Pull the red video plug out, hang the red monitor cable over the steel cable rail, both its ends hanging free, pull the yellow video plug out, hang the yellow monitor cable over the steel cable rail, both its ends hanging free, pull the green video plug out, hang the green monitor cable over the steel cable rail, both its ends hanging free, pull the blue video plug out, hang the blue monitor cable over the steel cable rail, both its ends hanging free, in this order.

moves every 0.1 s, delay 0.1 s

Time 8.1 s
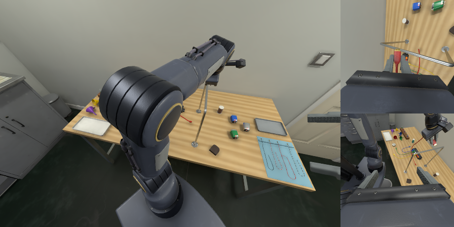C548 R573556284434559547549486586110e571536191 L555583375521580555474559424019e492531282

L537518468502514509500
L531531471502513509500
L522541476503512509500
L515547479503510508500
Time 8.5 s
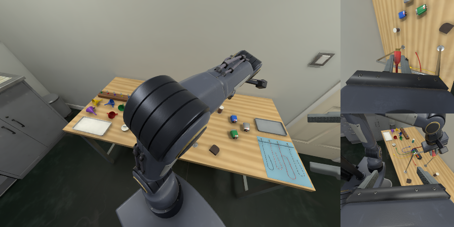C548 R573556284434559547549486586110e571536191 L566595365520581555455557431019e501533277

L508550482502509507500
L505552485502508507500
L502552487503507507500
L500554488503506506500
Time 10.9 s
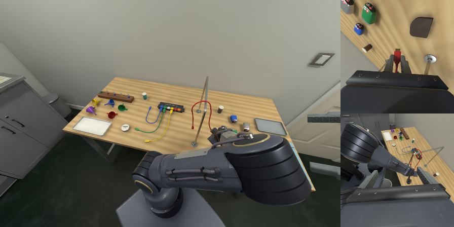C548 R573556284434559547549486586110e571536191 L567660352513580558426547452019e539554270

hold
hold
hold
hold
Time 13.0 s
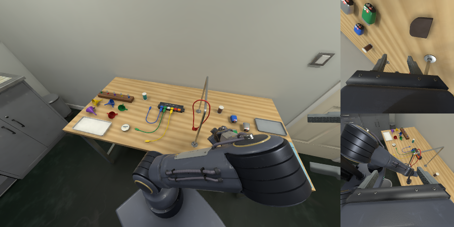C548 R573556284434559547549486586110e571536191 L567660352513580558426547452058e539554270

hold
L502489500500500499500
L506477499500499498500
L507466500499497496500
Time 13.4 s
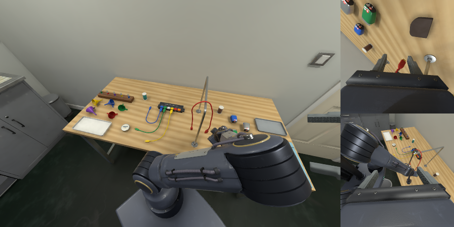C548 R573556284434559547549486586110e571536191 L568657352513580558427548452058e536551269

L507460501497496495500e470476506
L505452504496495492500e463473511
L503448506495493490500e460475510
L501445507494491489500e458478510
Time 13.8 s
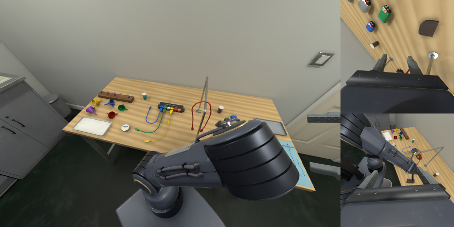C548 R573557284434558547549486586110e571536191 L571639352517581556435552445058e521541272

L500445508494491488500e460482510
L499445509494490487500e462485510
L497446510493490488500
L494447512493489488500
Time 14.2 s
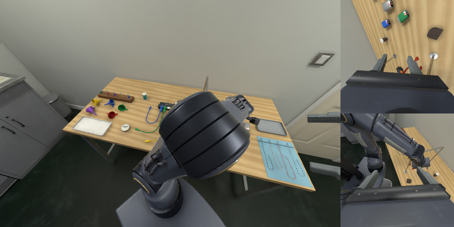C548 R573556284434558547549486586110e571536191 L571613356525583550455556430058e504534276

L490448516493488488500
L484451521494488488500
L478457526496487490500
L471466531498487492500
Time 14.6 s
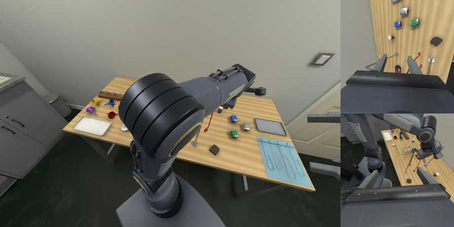C548 R573556284434559547549486586110e571536191 L565593365531582548478555419058e494532281

L466474535500487493470
L461483538502488495500
L459492538504489497500
L457500538505489498500
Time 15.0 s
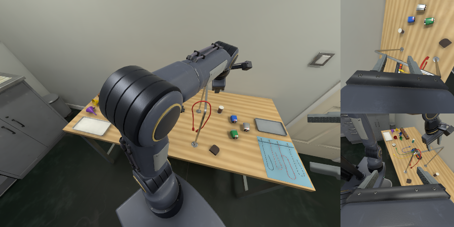C548 R573556284434559547549486586110e571536191 L551585379529580553495557418058e489531284

L457507536505489499500e497500508
L456515533504487497500e498500509
L457523530502486495500e500500510
L460531524500485494500e504500511
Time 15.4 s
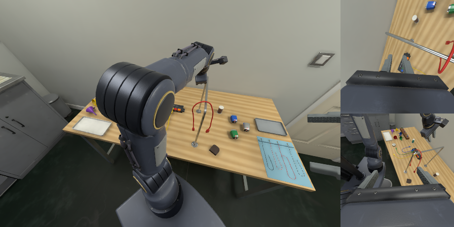C548 R573556284434559547549486586110e571536191 L531591395521575563514561422028e488531288

L463536519499484493500e505501513
L467540513498483492500e506502515
L471542508497484491500
L474545504496484491500
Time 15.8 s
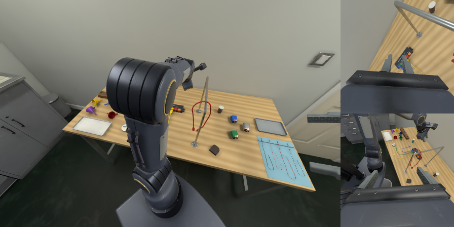C548 R573556284434559547549486586110e571536191 L519606401515575565536557426028e490532295

L477545501495484491500
L480545498495485491500
L481547496495485490500
L482547496495485490500
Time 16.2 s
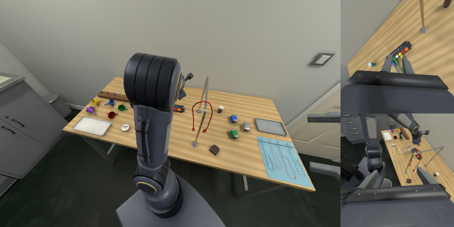C548 R573556284434559547549486586110e571536191 L509626402511578562560545434028e493534305

L483545497495484491500
L484545497495484491500
L485544498496485491500
L486542500497486490500
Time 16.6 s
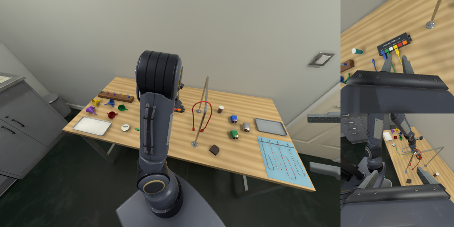C548 R573556284434559547549486586110e571536191 L502648401507581558581530449028e492538319

L488541501498487490500
L490539503498487490500e480521538
L492538505499488489500e480524537
L494535507500489488500e476526535
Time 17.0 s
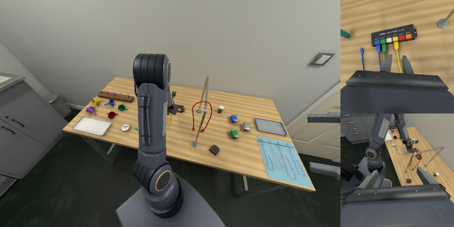C548 R573556284434559547549486586110e571536191 L498663402508581558591517463028e484547335

L496530508500491488500e473526530
L499523508501493490500e473524524
L501516508501495492500e478520517
L501510505501497495500e485514511
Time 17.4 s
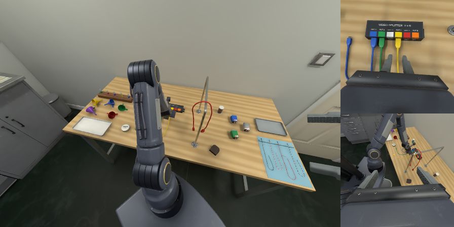C548 R573556284434559547549486586110e571536191 L497676406513579560597502476028e474557345

Le493507505
L500500500501500499500
hold
hold
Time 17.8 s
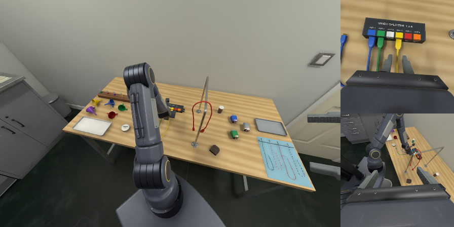C548 R573556284434559547549486586110e571536191 L497677407514578561597500477028e471559347

hold
hold
hold
hold
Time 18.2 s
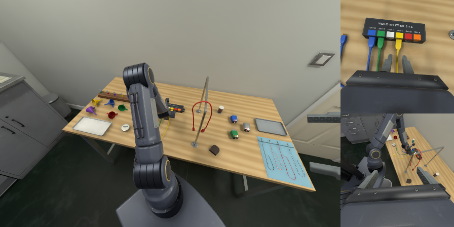C548 R573556284434559547549486586110e571535191 L498677407514578561597500477028e471559347

L502505506
L504511514e502514512
L505511516e502514512
L504507514
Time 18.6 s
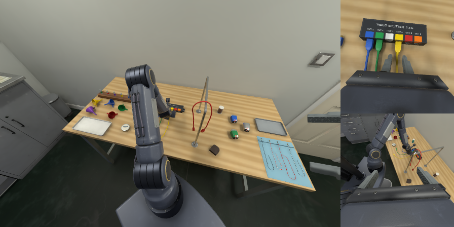C548 R573556284434559547549486586110e571536191 L499681412514578561597500477028e472563350

L503504512
L503502511
L503501512
L503500510
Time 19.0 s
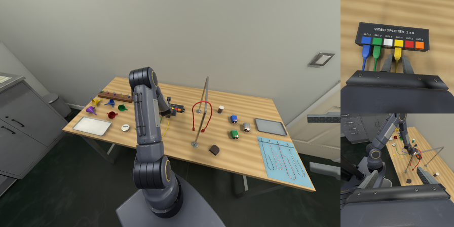C548 R573556284434559547549486586110e571536191 L501683418514578561597500477028e474566353

L501499505
hold
hold
L500499499500500500472
hold
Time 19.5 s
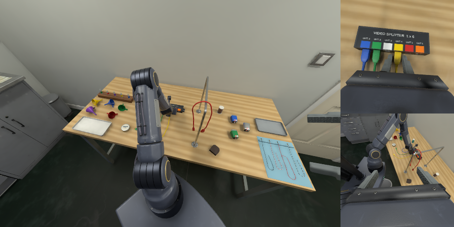C548 R573556284434559547549486586110e571536191 L501683419514578561597500477028e475567353

hold
hold
hold
hold
hold
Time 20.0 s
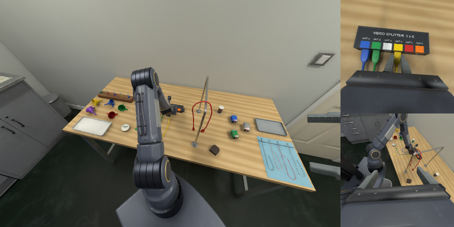C548 R573556284434559547549486586110e571536191 L501683419514578561597500477019e475567353

hold
L497499492
L496498485
L494492478500502502500
L493481477500505504500
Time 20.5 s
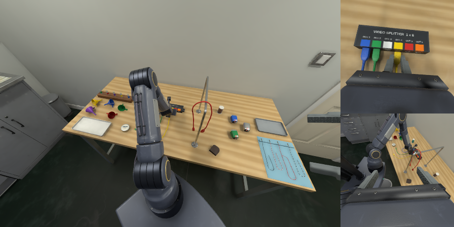C548 R573556284434559547549486586110e571536190 L500682414515578561597501476019e473565351

L495465489501509507500
L498454498502513510500
L503446502503516511500
L508445503503516511500
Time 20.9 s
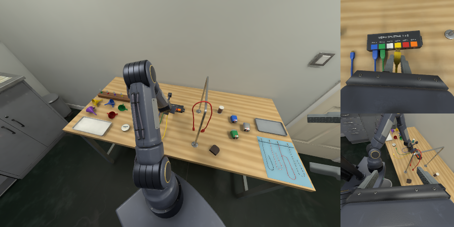C548 R573556284434559547549486586110e571535191 L499661413516578561589516457019e475551339

L512444505503516510500
L516444505503516510500
L518444505503516509500
L520444505504517509500e502485473
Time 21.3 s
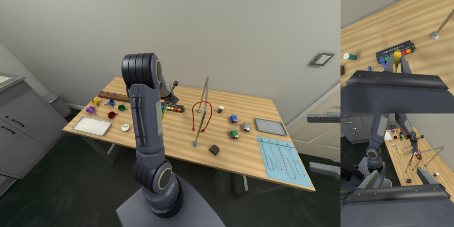C548 R573556284434559547549486586110e571535191 L505641415518578560575528440019e482541324

L520446505504516509500e494489478
L520445505504516509500e492492482
L522446505504516508500e493495486
L525447504504517508500
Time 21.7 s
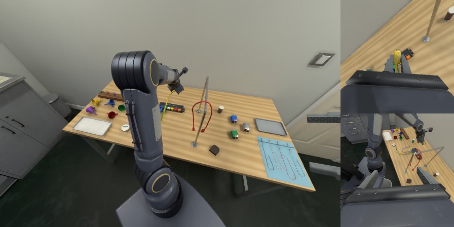C548 R573556284434559547549486586110e571536191 L514618418523577559555540427019e479537316

L528450503504517509500
L530453501505516509500
L535455500505517509500
L537460498505516509500
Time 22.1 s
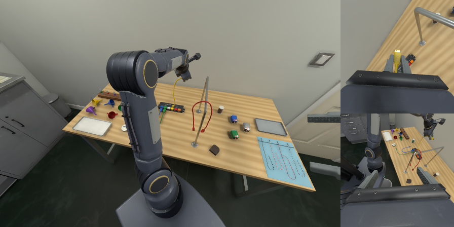C548 R573556284434559547549486586110e571536191 L527598419527577558529551419019e479537315

L542466496505516509500
L546471494506516509500
L550477492506516510500
L553484489505515510500
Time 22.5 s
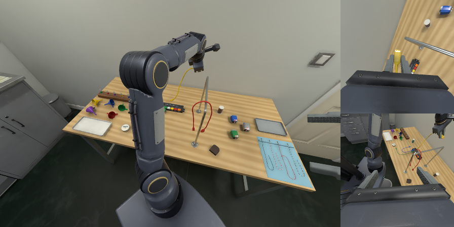C548 R573556284434559547549486586110e571536191 L547585417529577557502559419019e488537317

L554493487505513510500
L554501486505513510500
L551512486505513511500
L546524487505512513500
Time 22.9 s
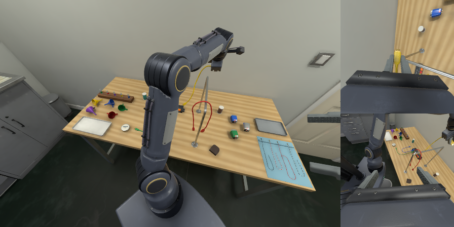C548 R573556284434559547549486586110e571536191 L569586412528578556477563426019e501540319

L537537488504511514500
L526545490503510514500
L516552492502508513500
L507553494502506512500
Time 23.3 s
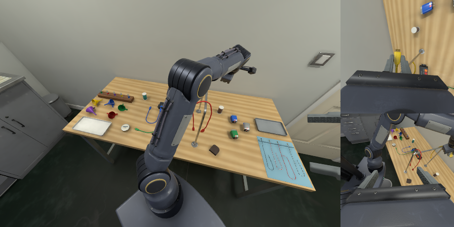C548 R573556284434559547549486586110e571536191 L582605408520580556454558433019e515546321

L501547495502504510500
L498538496501503507500
L497529497500502505500
L496523498500501504500
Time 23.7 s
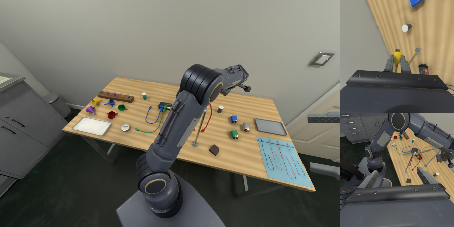C548 R573556284434559547549486586110e571536191 L582622407513581557443553437019e521549321

L498512499
L499504499500500501500
hold
hold
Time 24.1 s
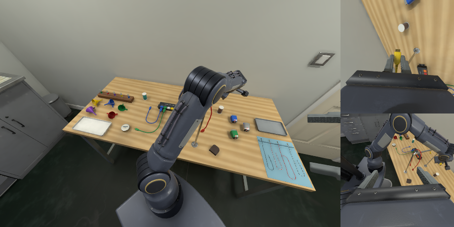C548 R573556284434559547549486586110e571536191 L582625407511581557442552437019e523550321

hold
hold
hold
hold
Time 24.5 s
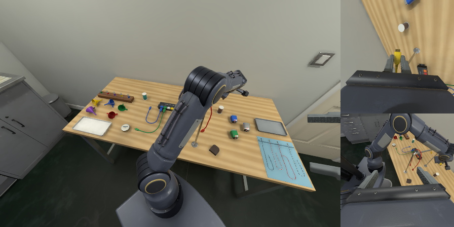C548 R573556284434559547549486586110e571536191 L582625407511581557442552437019e523550321

hold
hold
hold
hold
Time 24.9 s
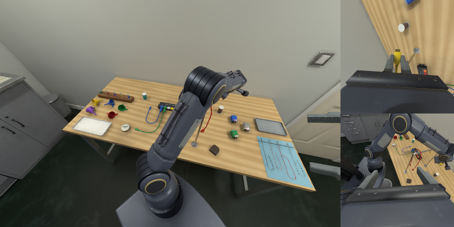C548 R573556284434559547549486586110e571536191 L582625407511581557442552437019e523550321

hold
hold
hold
hold
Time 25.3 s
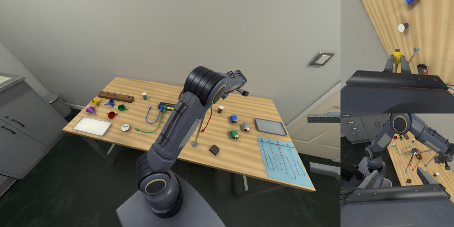C548 R573556284434559547549486586110e571536191 L582625407511581557442552437019e523550321

hold
hold
L499499499500500500539
hold
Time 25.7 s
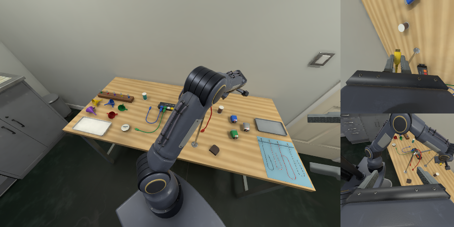C548 R573556284434559547549486586110e571536191 L582625407511582557442552437019e523550321

hold
hold
hold
hold
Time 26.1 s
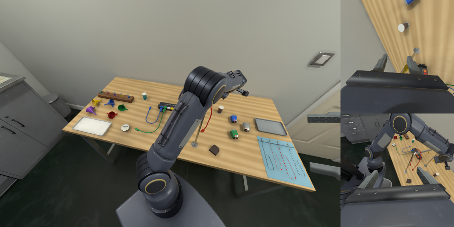C548 R573556284434559547549486586110e571536191 L582625407511582557442552437058e523550321

hold
hold
hold
L503488498
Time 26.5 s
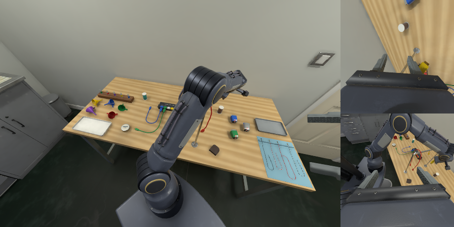C548 R573556284434559547549486586110e571536191 L582625407511582557442552437058e523550321

L506476498500499498500
L507464497500498496500
L504458498500496494500
L500451499499493490500
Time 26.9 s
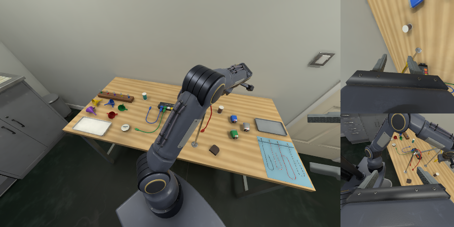C548 R573556284434559547549486586110e571536191 L584612406514581557447555435058e520548319

L495449500498491487500
L488451503498490485500
L481457505498488485500
L473467508498488485500
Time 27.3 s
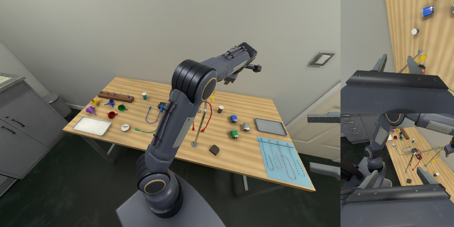C548 R573556284434559547549486586110e571536191 L580592407522579558469562427058e512543318

L466474511498487486464
L457482515498487486500
L452489517498486487500
L448495518498486488500
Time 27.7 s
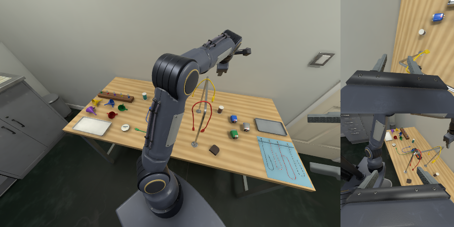C548 R573556284434559547549486586110e571536191 L563584413526575560497563422045e499539316

L448499518499487488500
L447505518499487489500
L446511516498486489500
L448517511497486489500
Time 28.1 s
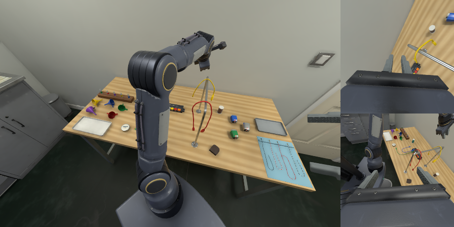C548 R573556284434559547549486586110e571536191 L541586421526572564523559423022e487537315

L449524507496485489500
L452530502496485490500
L455536498495485490500
L459539494495485490500
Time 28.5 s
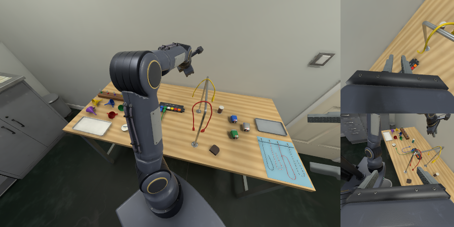C548 R573556284434559547549486586110e571536191 L519601422523573565551547428022e479536314

L462542491495485491500
L466544489495485492500
L469545487494486493500
L471547485494486493500
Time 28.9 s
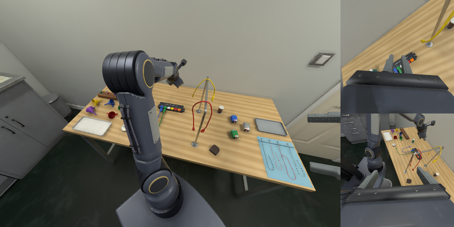C548 R573556284434559547549486586110e571536191 L506618418519575564569536437022e477536314

L473548484495486493500
L474549483495486494500
L475549484495486494500
L478546486496487493500
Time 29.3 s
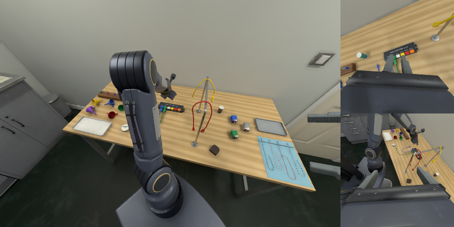C548 R573556284434559547549486586110e571536191 L494641411513578561585523453022e478539320

L479543488497488493500
L480541491497489494500
L482540493498490494500
L484541494498490493500
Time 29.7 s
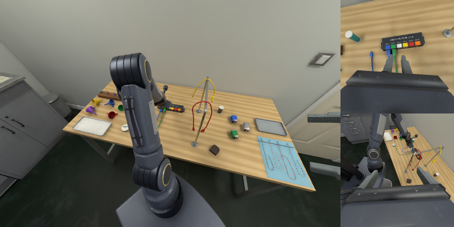C548 R573556284434559547549486586110e571536191 L487660407511579560593513466022e470546330

L486543499498490492500
L490542503499492491500
L494534506500494492500
L498522507501497494500e484523516
